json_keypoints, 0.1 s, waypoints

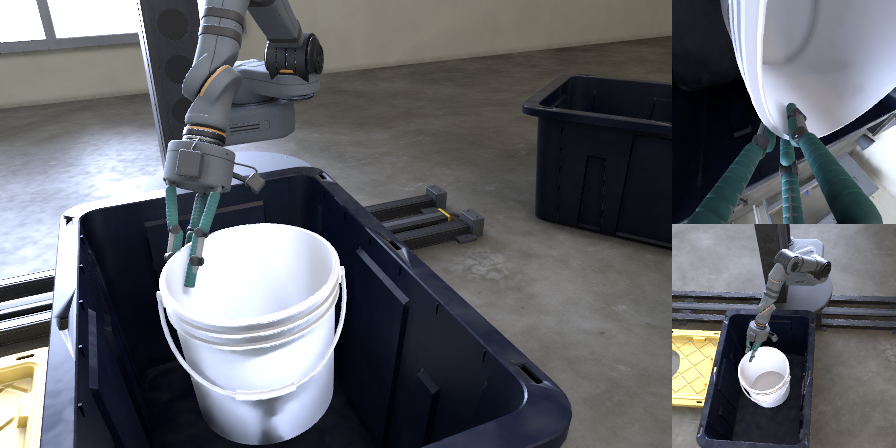R -187 -554 336, -34 -42 -84, 65 -76 12, 15. Camera -221 -1277 774, 32 83 -46, 93 -38 -2
{"arm": {"points": [-146.3, -503.4, 437.5, -198.1, -540.4, 334.2, -175.6, -566.7, 338.3]}}

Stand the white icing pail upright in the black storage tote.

{"arm": {"points": [-143.5, -502.7, 343.3, -192.4, -546.8, 242.4, -178.6, -562.6, 244.8]}}
